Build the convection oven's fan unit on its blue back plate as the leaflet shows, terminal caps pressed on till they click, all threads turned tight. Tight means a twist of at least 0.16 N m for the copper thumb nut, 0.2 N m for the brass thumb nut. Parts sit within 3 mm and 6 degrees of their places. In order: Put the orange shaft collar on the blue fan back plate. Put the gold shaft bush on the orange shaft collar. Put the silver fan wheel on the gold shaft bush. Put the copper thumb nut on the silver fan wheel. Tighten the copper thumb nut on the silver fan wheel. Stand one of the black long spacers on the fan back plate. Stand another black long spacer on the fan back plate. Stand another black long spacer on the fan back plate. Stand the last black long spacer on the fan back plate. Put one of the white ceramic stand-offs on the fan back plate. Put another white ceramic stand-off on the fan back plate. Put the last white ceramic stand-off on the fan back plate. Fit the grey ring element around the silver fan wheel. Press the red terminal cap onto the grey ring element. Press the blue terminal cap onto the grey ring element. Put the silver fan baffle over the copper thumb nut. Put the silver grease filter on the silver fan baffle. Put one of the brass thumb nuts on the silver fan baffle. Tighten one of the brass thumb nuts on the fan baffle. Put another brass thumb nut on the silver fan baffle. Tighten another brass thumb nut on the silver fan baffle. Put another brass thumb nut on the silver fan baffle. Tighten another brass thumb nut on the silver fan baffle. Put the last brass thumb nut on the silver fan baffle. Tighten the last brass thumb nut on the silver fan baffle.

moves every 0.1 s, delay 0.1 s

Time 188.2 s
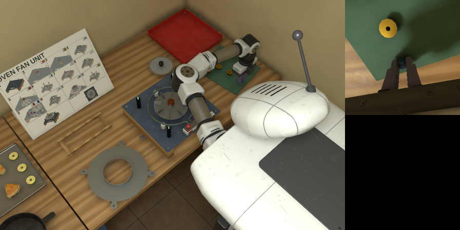C555 R581822524500600499575501566014e512751468

hold
R499491500
R498480498
R491469489
R482464478
R474463469
R470467463
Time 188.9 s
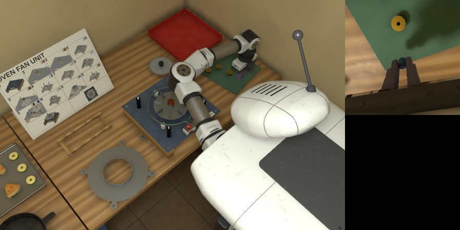C555 R577811520500600500575500566014e506745465

R468472460e460484469
R467474458e460487466
R465476457
R465478457
R465481457500500500500
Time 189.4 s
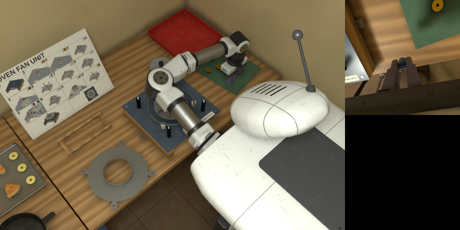C555 R561797500500600500575500566014e487736448

R464483456
R464485455
R463486455
R463489455e472504445
R463492454
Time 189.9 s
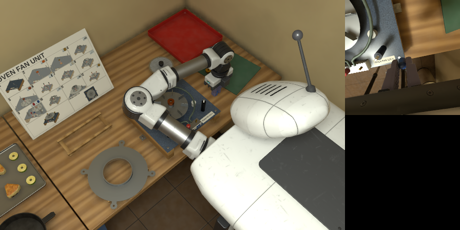C555 R543788478500600500575500566014e470731423

R464499455
R467506458
R476516470
R486524483
R494523494
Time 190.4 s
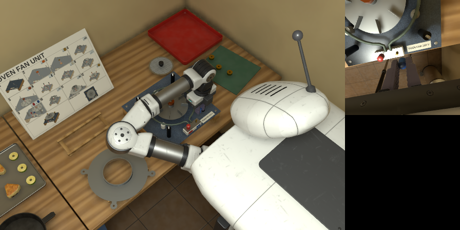C555 R527789457500600500575500566014e460737395

R498517498
R500508500
R501503500
hold
hold
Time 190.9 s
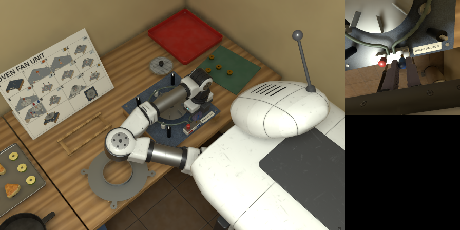C555 R525796455500600500575500566014e459740393

hold
R499502500
R499505500
R499507499e499507500
R500506499
R500506500
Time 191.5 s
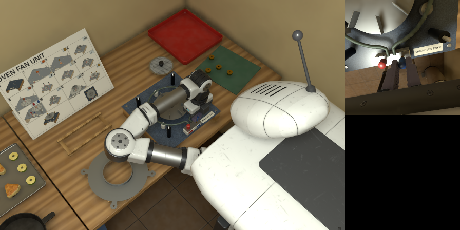C555 R525798455500600500575500566014e459741393

R500505501
R500506500
R500506500
R500506500
R500505500
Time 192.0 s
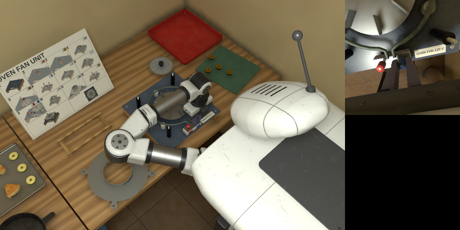C555 R525801455500600499575500566014e459743393

R500506500
R500507500
R500507500
R500500501
R500500500
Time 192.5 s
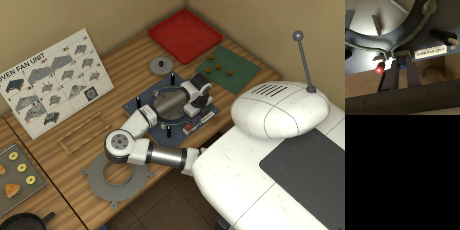C555 R525802455500600500575500566014e459743393

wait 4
R500500500500500500510
R500500500500500500509
hold
hold
hold
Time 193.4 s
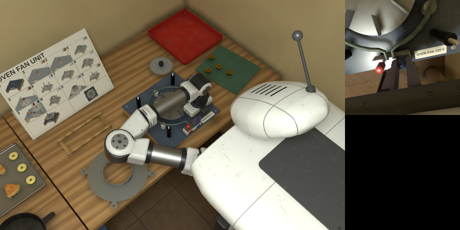C555 R525802455500600500575500566014e459743393

hold
hold
hold
R500491500
R499481499500500500540
R494467497500499500540
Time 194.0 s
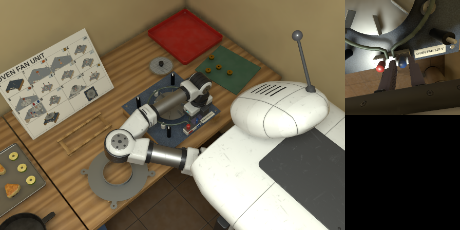C555 R525800455500600500575500566023e459743393

R488458493500498500540
R477457486500495500540
R467464480500491500540e501497455
R458476475499488500539e503501446
R453487472499486500500e511493437
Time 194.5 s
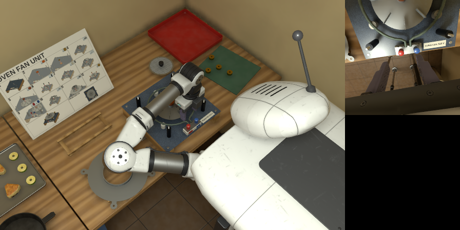C555 R516782450500600500570500571053e460737380

R450498471500485500500e515497435
R451505471500485500500
R451510471500485500500e519505447
R451514472500485501500e523498451
R452517472500484501500
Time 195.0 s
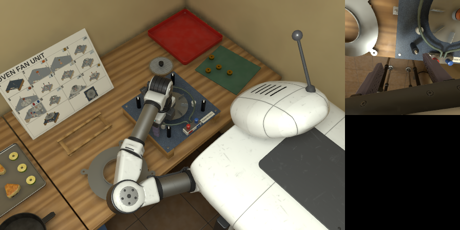C555 R489782434501600500547499588078e467738350

R453519472500485501500
R454522473499485500500
R455524474499485500500
R456527475500485501500
R457529475500486501500
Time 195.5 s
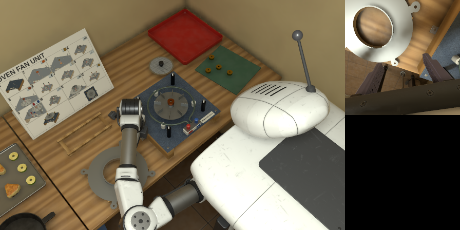C555 R466793420501600500522500598078e476743332

R459532476500488501500
R462533478500490501500
R472534484
R483532490500498500500
R493525496e500517498
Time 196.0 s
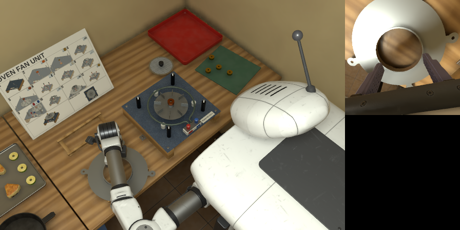C555 R448809410500600500505500600078e480752325

R497517499
R500508500
hold
hold
hold
hold
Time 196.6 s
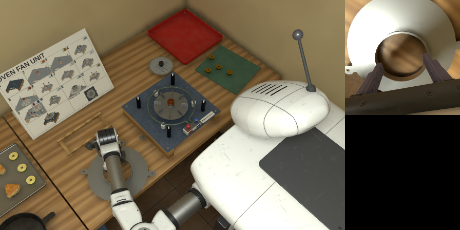C555 R447815409500600500505500600078e480757325

R501505500500499500500
R502511499
R502515499
R500515499
R500514500
R500510500
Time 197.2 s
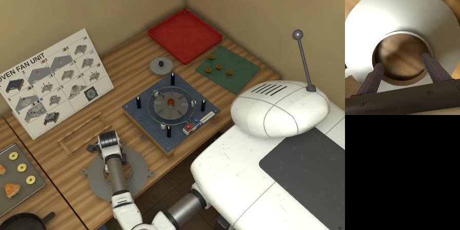C555 R447821409500600500504500600078e480759324

R500506500
hold
R500500500
hold
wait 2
R500499500499499500518
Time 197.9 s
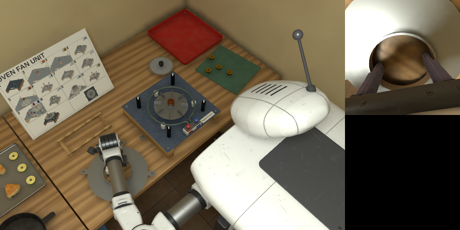C555 R447823409500600500504500600078e480761324

hold
R500499500
R500499500
R500498500
R500498500
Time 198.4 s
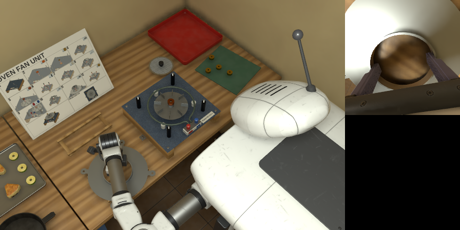C555 R447823409500600499503501600090e480760325

R500497500
R500496500
R500489500
R501479501
R506466507
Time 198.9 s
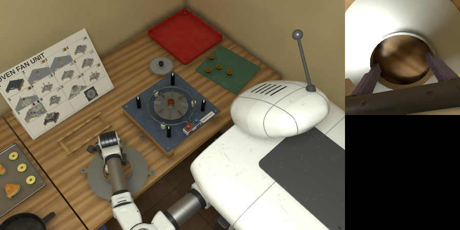C555 R447820409500600499503501600091e480759325

R511457515
R518455524500501500500
R524458532
R529463537
R531468540
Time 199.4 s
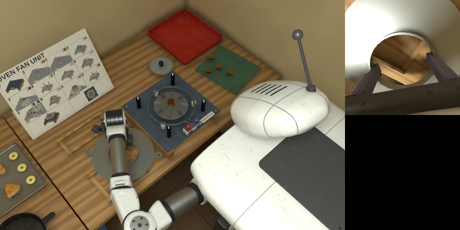C555 R456799420500600499504501600091e476748330

R532473541501501500500
R533476543
R534478544e484482543
R535480545e485483547
R535484545500501500500e487484550
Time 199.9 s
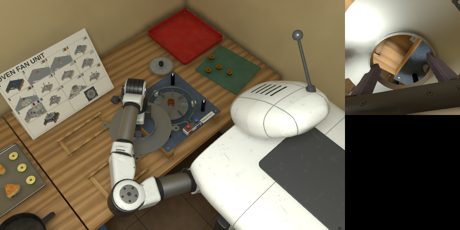C555 R471787439500600500505500600091e467737349

R535486545e490483552
R535489545e493484553
R535491546e496486555
R536496545
R534502543
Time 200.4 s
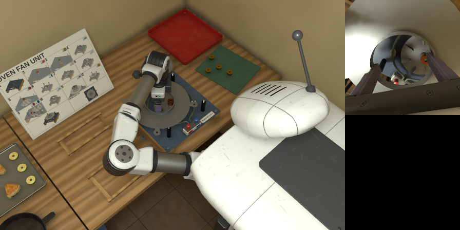C555 R490781464500600499505501600091e463729376

R524512531
R514520519
R505521507
R502516502500501499500
hold
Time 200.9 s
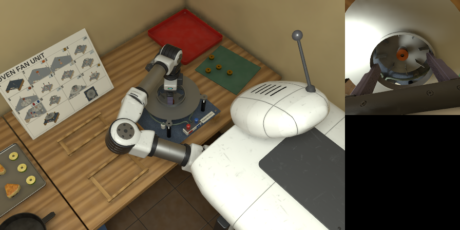C555 R499788476500600500505501600091e463729393

R500502500
hold
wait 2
R500500499
R499502498
R499504499
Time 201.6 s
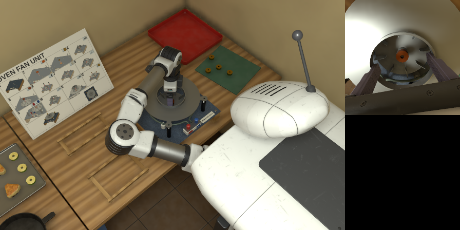C555 R499790476500600499506501600091e462730394

R500505500
R500504500
R500504500
R500504500
R500505500
